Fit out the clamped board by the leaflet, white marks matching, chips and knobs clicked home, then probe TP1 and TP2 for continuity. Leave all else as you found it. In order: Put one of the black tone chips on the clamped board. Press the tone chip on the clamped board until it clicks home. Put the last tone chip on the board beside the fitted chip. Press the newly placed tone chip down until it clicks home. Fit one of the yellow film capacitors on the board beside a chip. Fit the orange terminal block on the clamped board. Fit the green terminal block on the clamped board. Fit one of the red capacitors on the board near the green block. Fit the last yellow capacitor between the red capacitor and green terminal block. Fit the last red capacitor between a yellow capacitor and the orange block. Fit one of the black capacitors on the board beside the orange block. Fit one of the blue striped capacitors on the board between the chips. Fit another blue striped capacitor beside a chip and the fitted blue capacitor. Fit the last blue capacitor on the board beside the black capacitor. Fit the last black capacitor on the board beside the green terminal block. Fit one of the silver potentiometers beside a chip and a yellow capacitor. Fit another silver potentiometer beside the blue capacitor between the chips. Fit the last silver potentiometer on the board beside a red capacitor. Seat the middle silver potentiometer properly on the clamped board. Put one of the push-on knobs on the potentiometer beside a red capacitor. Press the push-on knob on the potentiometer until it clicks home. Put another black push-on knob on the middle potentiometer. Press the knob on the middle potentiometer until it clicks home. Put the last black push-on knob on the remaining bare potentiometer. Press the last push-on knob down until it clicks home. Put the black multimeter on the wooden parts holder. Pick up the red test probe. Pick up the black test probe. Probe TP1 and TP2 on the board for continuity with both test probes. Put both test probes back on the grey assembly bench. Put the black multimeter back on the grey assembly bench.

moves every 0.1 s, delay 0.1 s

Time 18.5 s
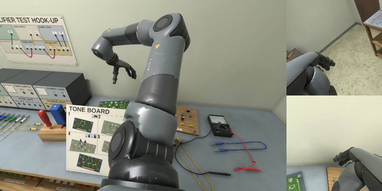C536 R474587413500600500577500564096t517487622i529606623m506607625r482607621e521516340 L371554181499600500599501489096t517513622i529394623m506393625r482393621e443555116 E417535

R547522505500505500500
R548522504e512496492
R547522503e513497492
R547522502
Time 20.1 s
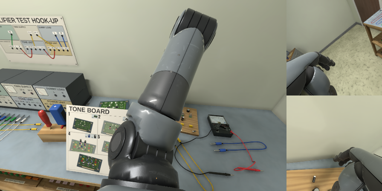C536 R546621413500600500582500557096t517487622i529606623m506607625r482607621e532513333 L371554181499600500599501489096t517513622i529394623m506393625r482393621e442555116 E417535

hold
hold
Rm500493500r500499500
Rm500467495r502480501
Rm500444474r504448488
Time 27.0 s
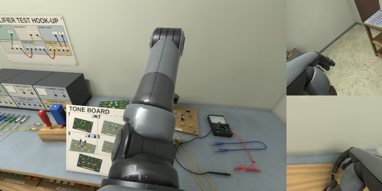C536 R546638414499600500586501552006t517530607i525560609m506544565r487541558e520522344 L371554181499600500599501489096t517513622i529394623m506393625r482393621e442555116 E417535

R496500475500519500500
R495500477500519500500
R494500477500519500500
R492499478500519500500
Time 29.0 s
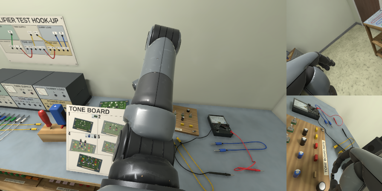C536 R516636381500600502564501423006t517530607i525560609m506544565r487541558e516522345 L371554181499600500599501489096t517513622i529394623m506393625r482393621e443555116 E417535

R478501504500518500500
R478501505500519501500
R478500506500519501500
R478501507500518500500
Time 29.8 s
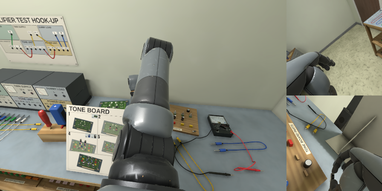C536 R496637386502600501513501401006t517530607i525560609m506544565r487541558e513532350 L371554181499600500599501489096t517513622i529394623m506393625r482393621e443555116 E417535

R479501509501519501500
R480501510501519500500
R480501510500518500500
R480500510500518500500
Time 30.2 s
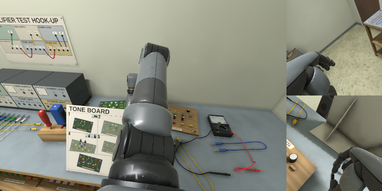C536 R487637390502600501484501401006t517530607i525560609m506544565r487541558e511536352 L371554181499600500599501489096t517513622i529394623m506393625r482393621e443555116 E417535

R480500510501519500500
R480500511501519501500
R480501511501518501500
R480501512501518500500
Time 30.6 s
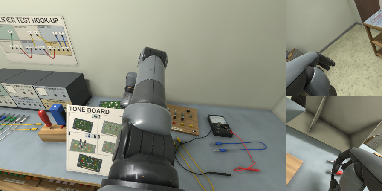C536 R478637395502600500457501410006t517530607i525560609m506544565r487541558e510539353 L371554181499600500599501489096t517513622i529394623m506393625r482393621e443555116 E417535

R480501512500519500500
R480501511500519501500
R480500511501519501500
R480500512501519500500
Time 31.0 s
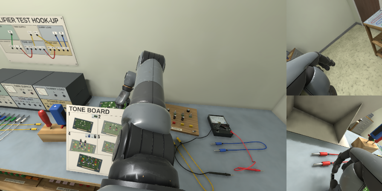C536 R469637399502600498434500425006t517530607i525560609m506544565r487541558e509542354 L371554181499600500599501489096t517513622i529394623m506393625r482393621e443555116 E417535

R481500512501518500500
R481501512501518501500
R480501512501519501500
R480500512500519500500
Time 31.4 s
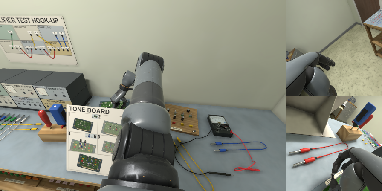C536 R461637405502600498416501446006t517530607i525560609m506544565r487541558e508544354 L371554181499600500599501489096t517513622i529394623m506393625r482393621e443555116 E417535

R480500512500519500500
R480500512501519501500
R481500511501518501500t500503499i500496497m500501500r500501500
R481500511501519500500
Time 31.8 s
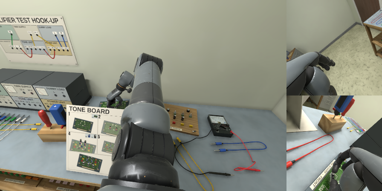C536 R452638410501600497404501473006t517530607i525560609m506544565r487541558e507545354 L371554181499600500599501489096t517513622i529394623m506393625r482393621e443555116 E417535

R479501510501519500500
R478500510501518501500
R480500509501517501500
R482500508501516500500e494498500
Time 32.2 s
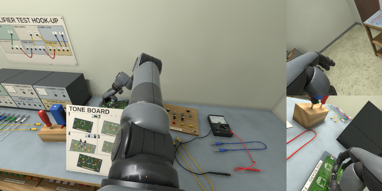C536 R443638414501600497400501501007t517529608i525560608m506545565r487542558e505545354 L371554181499600500599501489096t517513622i529394623m506393625r482393621e443555116 E417535

R487502506500512500500
R491504503500508501500
R497505501501504500500
R499502500
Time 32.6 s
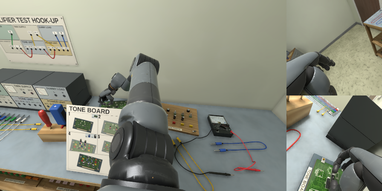C536 R437639417500600496402501519007t517529608i525560608m506545565r487542558e503545354 L371554181499600500599501489096t517513622i529394623m506393625r482393621e443555116 E417535

hold
hold
R502502503501500499500
R505506505
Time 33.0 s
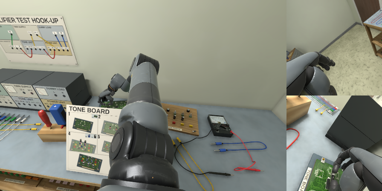C536 R437640417500600497402501520007t517529608i525560608m506545565r487542558e503546354 L371554181499600500599501489096t517513622i529394623m506393625r482393621e443555116 E417535

R504508504501500499500
R501508501
R500505500
hold
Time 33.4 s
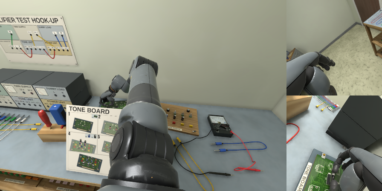C536 R438643418502600498402502520007t517529608i525560608m506545565r487542558e502548354 L371554181499600500599501489096t517513622i529394623m506393625r482393621e443555116 E417535

hold
hold
R500501500500501499500
R500502500
R500502500501501499500
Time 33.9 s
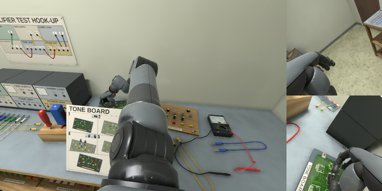C536 R438643419502600499402502521007t517529608i525560608m506545565r487542558e502548355 L371554181499600500599501489096t517513622i529394623m506393625r482393621e443555116 E417535

R500502500
R500502500500500500500
R500503499t501504498i500497499
hold
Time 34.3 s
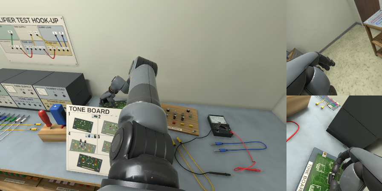C536 R438644419503600499402503522007t517529608i525560608m506545565r487542558e502548355 L371554181499600500599501489096t517513622i529394623m506393625r482393621e443555116 E417535

hold
hold
Rt501503499i500497499
Rt500501500i500499500
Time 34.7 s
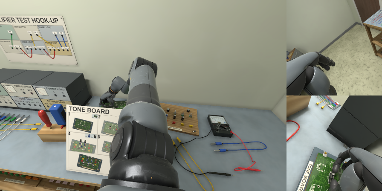C536 R438645418503600499402503522007t517529607i525560608m506545565r487542558e502549355 L371554181499600500599501489096t517513622i529394623m506393625r482393621e443555116 E417535

Rt500499500i500501500
Rt500498500
Rt500497500i500503500
Ri500504500m500499503r500499502
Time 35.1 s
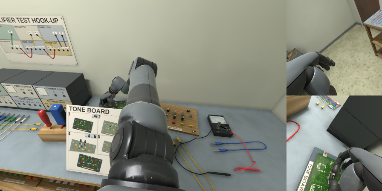C536 R438645418503600499402503522008t517528607i525561608m506545565r487542558e502549355 L371554181499600500599501489096t517513622i529394623m506393625r482393621e443555116 E417535

Rt500499500i500504500m500500505r500499505
Rm500500506r500498506
Rm500500506r500499505
Rr500500504
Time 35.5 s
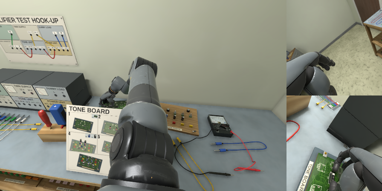C536 R438645418503600499402503522012t517526607i526565609m506544570r487541562e502549355 L371554181499600500599501489096t517513622i529394623m506393625r482393621e443555116 E417535

Rm500500503
Rm500500502
R501499500r500500501
R503496500
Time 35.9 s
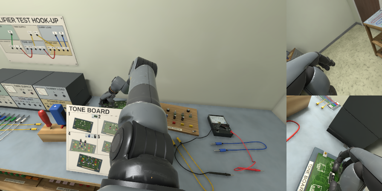C536 R438645418503600499402503522012t517526607i526565609m506544575r487541566e502549355 L371554181499600500599501489096t517513622i529394623m506393625r482393621e443555116 E417535

R506493501
R511495501
R514499500
R510503500
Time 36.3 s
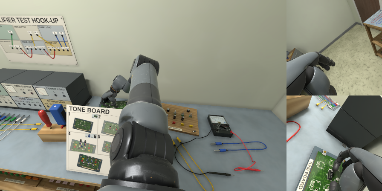C536 R441643419503600499402503522012t517526607i526565609m506544575r487541567e503547355 L371554181499600500599501489096t517513622i529394623m506393625r482393621e443555116 E417535

R504506500
R501508500
R500507500
R501509499i500501502
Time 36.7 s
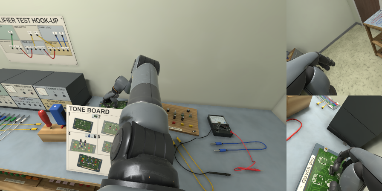C536 R443644419502600499402502522011t517526607i526564607m506544575r487541567e504547355 L371554181499600500599501489096t517513622i529394623m506393625r482393621e443555116 E417535

R501511499i500502502
Ri500503503
Ri500503504
R502510499i500504504
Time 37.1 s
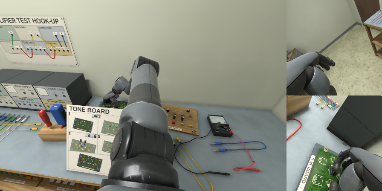C536 R443645420501600499403501522011t517526607i526563606m506544575r487541567e503548355 L371554181499600501599501489096t517513622i529394623m506393625r482393621e442555116 E417535

Ri500505505
hold
Ri500505505
Ri500506505
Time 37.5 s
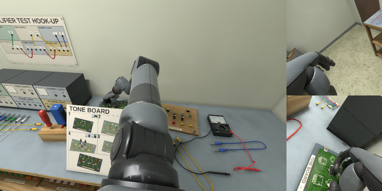C536 R443645420501600500402501522011t517526607i526564607m506544575r487541567e503548355 L371554181499600501599501489096t517513622i529394623m506393625r482393621e442555117 E417535

R501509499i500507505
R503501499i500508505
R505492498499497498500i501508505
R511490494499491498500
R519491491500486499500i500500499
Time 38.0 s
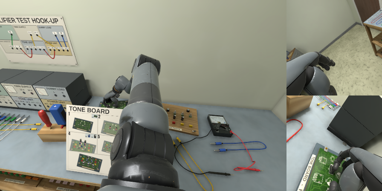C536 R444643419502600499402502520014t517526607i526570612m506544575r487541567e505546354 L371554181499600500599501489096t517513622i529394623m506393625r482393621e443555116 E417535

R525492489500483500500i500496497
R527494487500481500500i500495497
R527496488500481500500
R526497489499481499500
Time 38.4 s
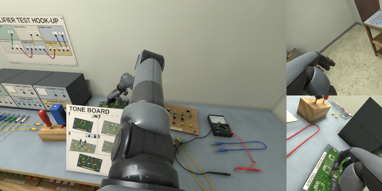C536 R454640414503600500400503496013t517526607i526568610m506544575r487541567e508541354 L371554181499600500599501489096t517513622i529394623m506393625r482393621e442555116 E417535

R526496488499480499500
R526496488499480500500
R527496488499481500500
R527496488499481500500
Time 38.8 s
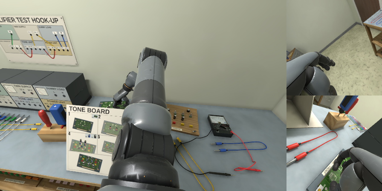C536 R465638409502600501406503467013t517526607i526567609m506544575r487541567e510539353 L371554181499600500599501489096t517513622i529394623m506393625r482393621e443555116 E417535

R527497487499481499500
R527497488499481499500
R527497488499481500500
R527497488499481500500
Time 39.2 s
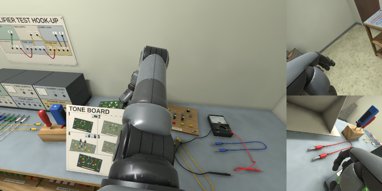C536 R477637404502600502419503442013t517526607i526567609m506544575r487541567e511537352 L371554181499600500599501489096t517513622i529394623m506393625r482393621e443555116 E417535

R527498487499481499500
R527498488499481499500
R526498488499481500500
R526498488499481500500
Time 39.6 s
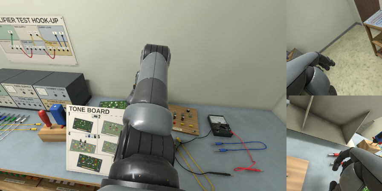C536 R488636399501600502439502421013t517526607i526567609m506544575r487541567e512535351 L371554181499600500599501489096t517513622i529394623m506393625r482393621e443555116 E417535

R527498488499481499500
R527498488499481499500
R527499488500481500500
R527499487500481500500
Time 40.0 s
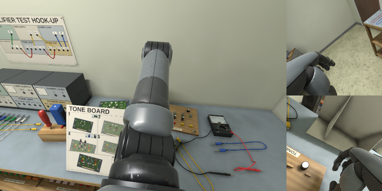C536 R500635394501600502464502407013t517526607i526567609m506544575r487541567e513532350 L371554181499600500599501489096t517513622i529394623m506393625r482393621e443555116 E417535

R526499487499481499500
R526499488499481499500
R527499488499481500500
R527499488499481500500e506491495
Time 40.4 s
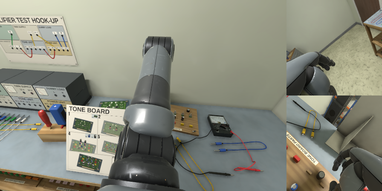C536 R512635388500600502492502400013t517526607i526567609m506544575r487541567e514528349 L371554181499600500599501489096t517513622i529394623m506393625r482393621e443555116 E417535

R526500488499481499500
R526500488500481499500
R527500488500481499500
R526500488499481500500
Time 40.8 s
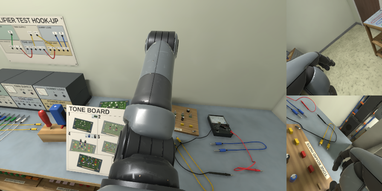C536 R523635383500600502521502402013t517526607i526567609m506544575r487541567e516524346 L371554181499600500599501489096t517513622i529394623m506393625r482393621e443555116 E417535

R526500488499481500500
R527501488499481499500
R527501488500481499500
R526501488500481500500
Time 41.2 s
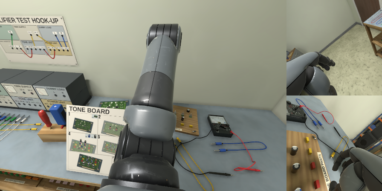C536 R535635378499600501548501412013t517526607i526567609m506544575r487541567e517520344 L371554181499600500599501489096t517513622i529394623m506393625r482393621e443555116 E417535

R526501488500481500500
R526501488499481499500
R526502487499481499500
R526502488500481500500
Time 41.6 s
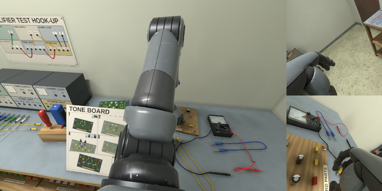C536 R546636373499600501571501430013t517526607i526567609m506544575r487541567e518516341 L371554181499600500599501489096t517513622i529394623m506393625r482393621e443555116 E417535

R526502488500481500500
R526502488500481500500
R526502487500482499500
R526503487500482499500
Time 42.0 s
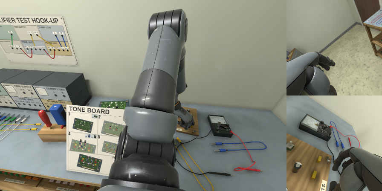C536 R558637368499600500588501453013t517526607i526567609m506544575r487541567e518513339 L371554181499600500599501489096t517513622i529394623m506393625r482393621e443555116 E417535

R524504489500482500500
R520506491500484500500
R513513494500490499500
R507518497
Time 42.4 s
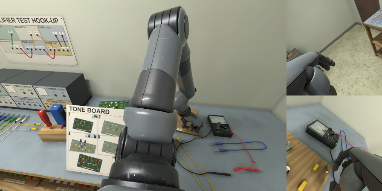C536 R568639363499600500597501478013t517526607i526567609m506544575r487541567e518512339 L371554181499600500599501489096t517513622i529394623m506393625r482393621e443555116 E417535

R502513499
R500505500500500500500
R500500500
hold
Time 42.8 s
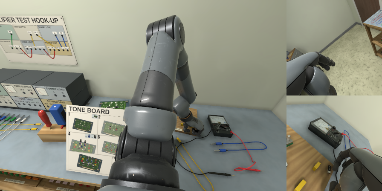C536 R570645362500600500598501481013t517526607i526567609m506544575r487541567e518517342 L371554181499600500599501489096t517513622i529394623m506393625r482393621e443555115 E417535

R500498500
R500491501
R501487502499500500500e506488490
R501497501e505498497
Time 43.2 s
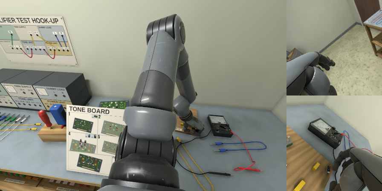C536 R570643363499600500598501481013t517526607i526567609m506544575r487541567e518516341 L371554181499600500599501489096t517513622i529394623m506393625r482393621e443555116 E417535

R500510500
R500511500
hold
hold
